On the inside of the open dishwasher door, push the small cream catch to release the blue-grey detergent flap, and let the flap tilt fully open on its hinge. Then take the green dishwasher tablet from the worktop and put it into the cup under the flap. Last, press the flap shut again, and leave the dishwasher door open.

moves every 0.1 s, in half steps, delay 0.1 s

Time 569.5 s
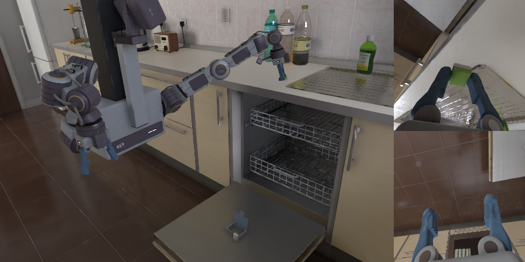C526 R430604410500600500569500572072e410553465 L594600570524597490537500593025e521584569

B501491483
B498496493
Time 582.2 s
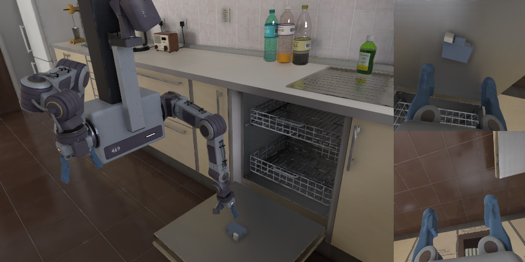C526 R422604404500600500573500568072e406553460 L522735511517597516432500573072e508621502

hold
hold
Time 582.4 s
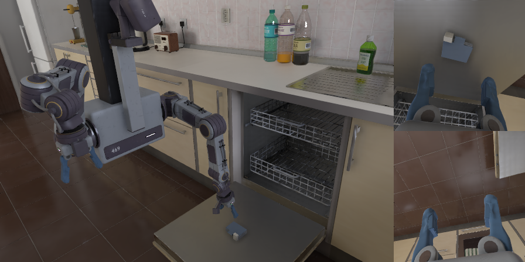C526 R422604405500600500573500568072e406553460 L522735511516597516432500573072e508621501

hold
hold
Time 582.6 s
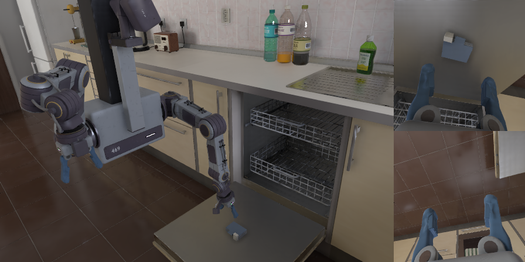C526 R422604404500600500573500568072e406553460 L522735511516597516431500573072e508621501

hold
hold
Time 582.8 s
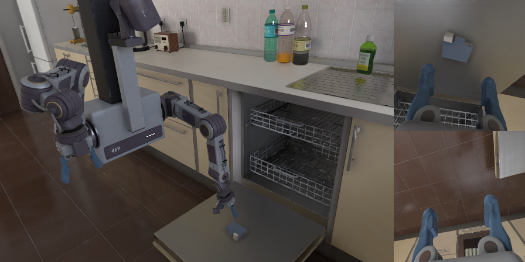C526 R422604404500600500573500568072e406553460 L522735511516597516431500573072e508621501

hold
hold
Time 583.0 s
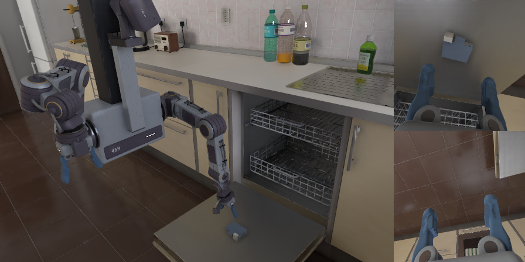C526 R422604404500600500573500568072e406553460 L522735511516597516431500573072e508621501

done
